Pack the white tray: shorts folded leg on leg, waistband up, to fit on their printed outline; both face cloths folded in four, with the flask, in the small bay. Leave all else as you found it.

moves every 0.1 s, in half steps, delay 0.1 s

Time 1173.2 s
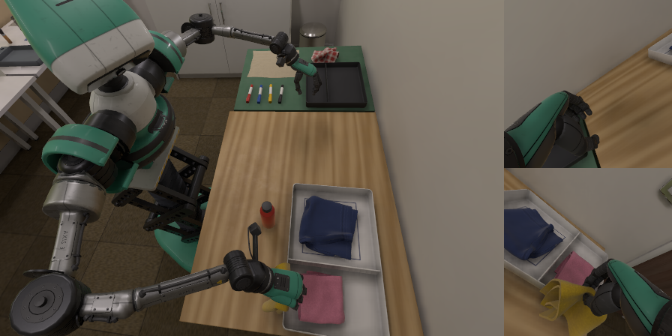C555 R506685281500600500599500485004t511540622i521557625m504560625r487555622l472556609e402616265 L539673465506599485402508519039t515480624i521426625m504426626r487425622l473424610e435624512

R532508496
R532510494
R532510494
R532512496
R532514496
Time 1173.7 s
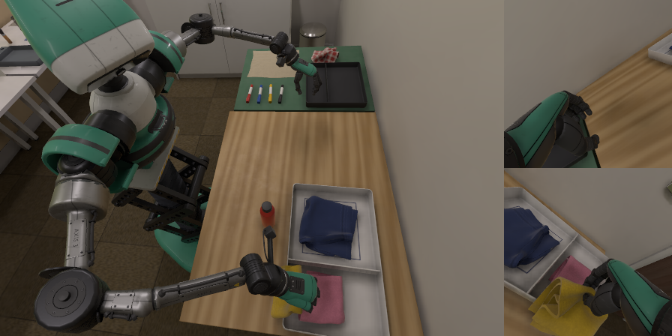C555 R515688280500600500599500485004t511540622i521557625m504560625r487555622l472556609e410617267 L539673465506599485402508519039t515480624i521426625m504426626r487425622l473424610e435624512

R534516496
R534518496
R532518496e536502514
R532518494
R532516496
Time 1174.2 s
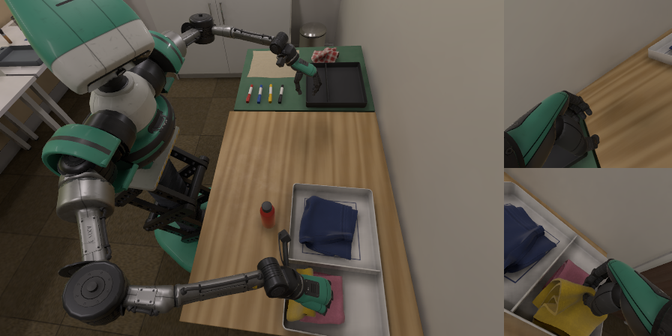C555 R523692279500600500599500485004t511540622i521557625m504560625r487555622l472556609e417618269 L539674465506599485402508519039t515480624i521426625m504426626r487425622l473424610e436624512

R528516497
R526514497
R526514497
R526514497
R524512497
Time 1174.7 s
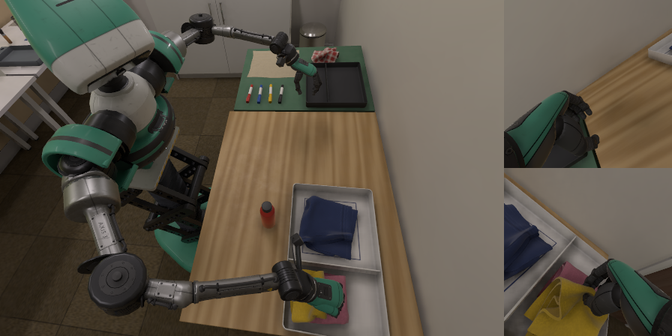C555 R531697278500600500599500485004t511540622i521557625m504560625r487555622l472556609e427621274 L539673465506599485402508519039t515480624i521426625m504426626r487425622l473424610e435624512

R522510497
R522510497
R518510498
R514508498
R508504499
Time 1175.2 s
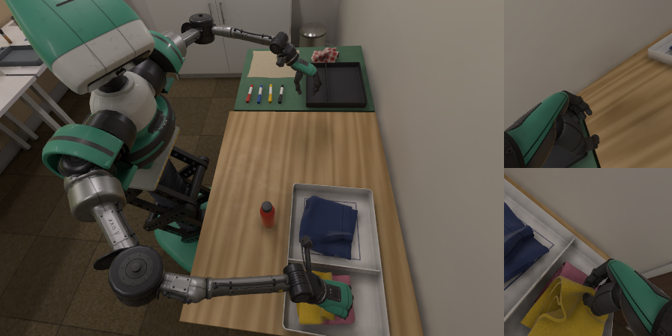C555 R536700278500600500599500485004t511540622i521557625m504560625r487555622l472556609e432623278 L539674465506599485402508519039t515480624i521426625m504426626r487425622l473424610e435624512

R504500500
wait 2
R500500500
R502502500i500493498
R504504500t505508498i500495499m500497499r500501500l500501500
R504504500t505499501i500501500m499500500r500505500l500506500
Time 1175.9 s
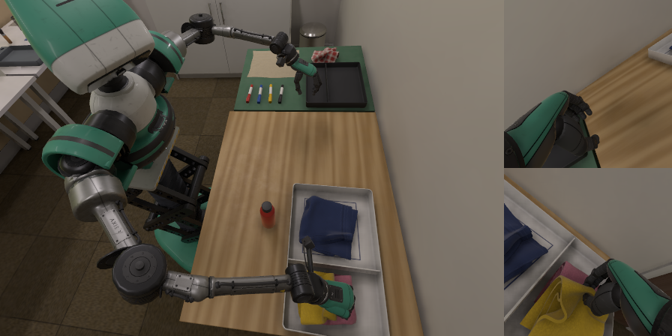C555 R536700277500600500599500485004t511540622i521558625m504560625r487555622l472556609e432624278 L539673465506599485402508519039t515480624i521426625m504426626r487425622l473424610e435624512

R504504498t504492502i500505500m500503500r500508500l499509500
R504502498i500504500m500502500r500506500l500506500
R504502500t502488501i500508500m500506500r500508500l500508500
R506500501t501495500i500502500m500502500r500502500l501502500
R508498499t500493500i500506500m500507500r500507500l500507500
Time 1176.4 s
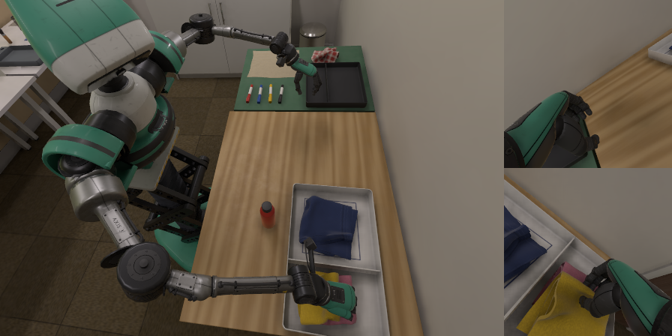C555 R538701277500600500599500485017t515531624i521563625m504563625r487563622l472565609e434625280 L539673465506599485402508519039t515480624i521426625m504426626r487425622l473424610e435624512

R508498499t500499500i500502500m500502500r500502500l500502500
R508498499t500494500i500507500m500507500r500507500l500507500
R508498499t500498500i500502500m500502500r500502500l500502500
R510498499t500493500i500507500m500507500r500507500l500507500
R510498499t500498500i500502500m500502500r500502500l500502500
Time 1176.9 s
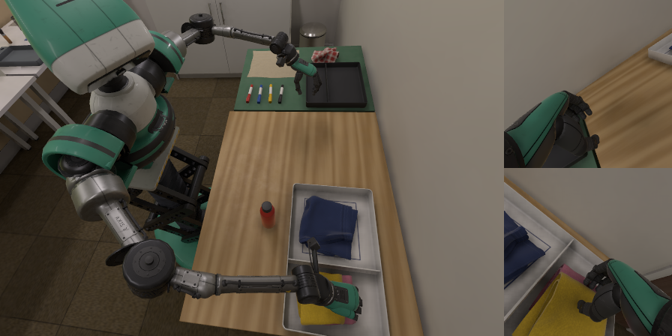C555 R540701277500600500599500485032t515523624i521570625m504570625r487571622l472573609e436625282 L539673465506599485402508519039t515480624i521426625m504426626r487425622l473424610e435624512

R508498497t500493500i500507500m500507500r500507499l500507500
R506498499t500498500i500502500m500502500r500502499l500502500
R506498499t500493500i500507500m500507500r500507500l500507500
R506498499t500494500m500505500l500505500
Rr500505500
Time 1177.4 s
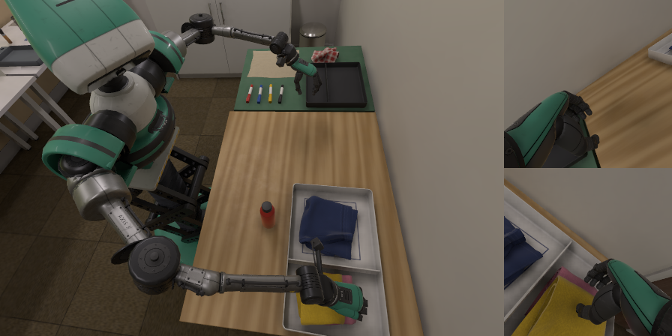C555 R542701277500600500599500485047t515516624i521578625m504578625r487579622l472581610e438626283 L539673465506599485402508519039t515480624i521426625m504426626r487425622l473424610e435624512

hold
R500500500
hold
Rt500499500i500501500m500501500l500501500
R498494500
R498486500i500501500m500501500r500501500l500501500
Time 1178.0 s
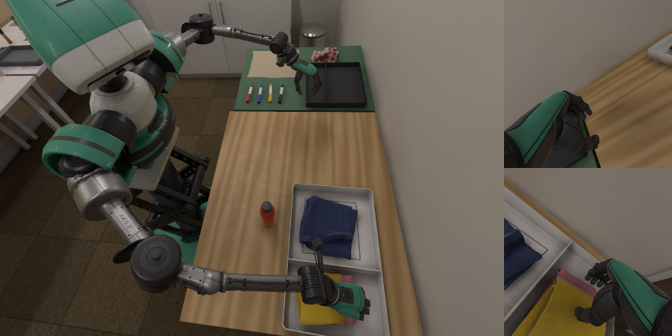C555 R542701277500600500599500485054t515512624i521581625m504582625r487582621l472584609e438626283 L539674465506599485402508519039t515480624i521426625m504426626r487425622l473424610e435624512

R498478500
R500476502t500499500i500501500m500501500l500501500
R500476502
R498476502t500499500i500501500m500501500r500501500l500501500e497482494
R498478502
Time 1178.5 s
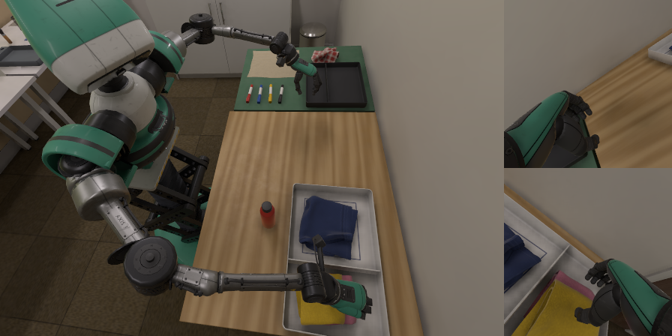C555 R542695277500600500599500485056t515511624i521582625m504583625r487583621l472585609e437624282 L539674465506599485402508519039t515480624i521426625m504426626r487425622l473424610e435624512

R498482504t500497500i500503500m500502500r500503500l500502500
R497488506500498502500m500503500
R497488512500496500500
R498488520500492500500t500497500i500502500m500503500r500502500l500502500
R497490527500490500500i500502500r500502500
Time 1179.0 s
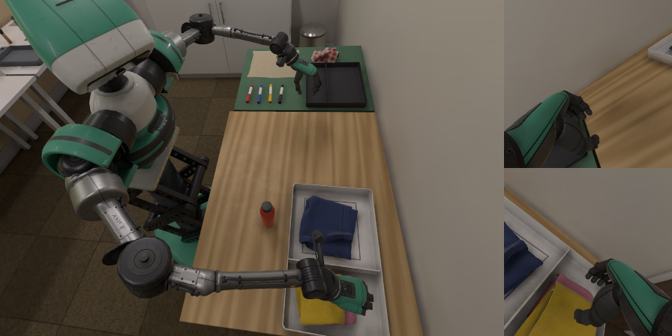C555 R542691280500600499599500488062t515508624i521585625m504586625r487586621l472588609e436621281 L539674465506599485402508519039t515480624i521426625m504426626r487425622l473424610e436624512

R496492533500486500500t500496500i500504500m500503500r500504500l501502499
R497492539500484500500t500498500i500502500r500502500l500502499
R497492543502482500500t500496500i500504500m500504500r500504500l500504499
R496492547502482502500t500498500i500502500m500502500r500502500
R494494549500480502500t500496500i500504500m500504500r500504500l499506498
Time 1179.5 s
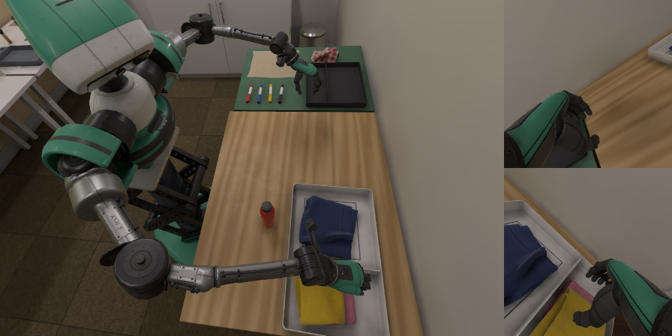C555 R541689290500600500600500502072t515503624i521590625m504590625r487591621l473592608e435620280 L539674465506599485402508519039t515480624i521426625m504426626r487425622l473424610e435624512

R496494553500478500500
R496496553500478500500t500496500i500504500m500504500r500504500l500503499
R496496551500480500500e507496505
R496496549500480500500t500496500i500504500m500504500r501504500l500503499e507494505
R498496549502480500500
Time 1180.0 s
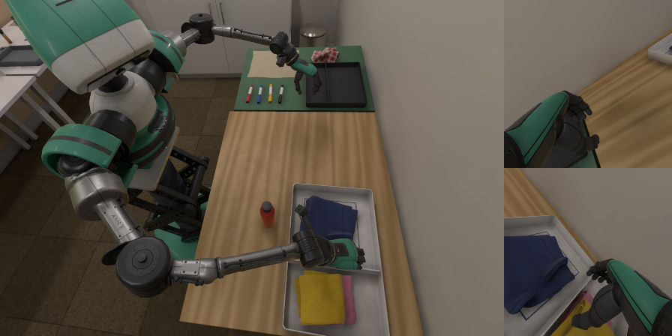C555 R540688304500600499598500521082t515498624i521595625m504595625r487596622l472596607e436620281 L539673465506599485402508519039t515480624i521426625m504426626r487425622l473424610e435624512

R496500549502480500500t500496500i500504500m500504500r500504500l500503499
R496502551500478500500
R496506553500478500500t500497500i499503500m500503500r500503500l500503498
R497508557500476500500t501498500m500503500r500503500l500503499
R497508557500476500500t501497500i500503500m500503500r500503500l500503498
